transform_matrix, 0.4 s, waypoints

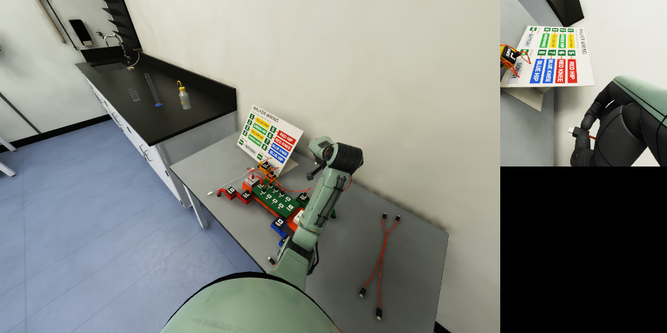R 637 -296 266, 32 -41 -85, 94 26 23, 1, tips 22 41 129, 24 68 131, 8 54 76, -13 52 68. Base. Head 0 44. Camera 112 0 736, 72 0 -69, 0 -100 0
matrix: -0.129 0.937 0.324 0.637 0.874 0.262 -0.410 -0.296 -0.469 0.230 -0.853 0.266; gripper: 0.001; thumb: 0.022 0.041 0.129; index: 0.024 0.068 0.131; middle: 0.008 0.054 0.076; ring: -0.013 0.052 0.068
base: 0.000 0.000 0.000
head: 0.000 0.767

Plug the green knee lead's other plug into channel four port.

matrix: -0.318 0.773 0.549 0.607 0.607 0.611 -0.509 -0.236 -0.728 0.171 -0.664 0.216; gripper: 0.000; thumb: 0.024 0.049 0.125; index: 0.026 0.060 0.127; middle: 0.008 0.054 0.077
head: 0.010 0.774
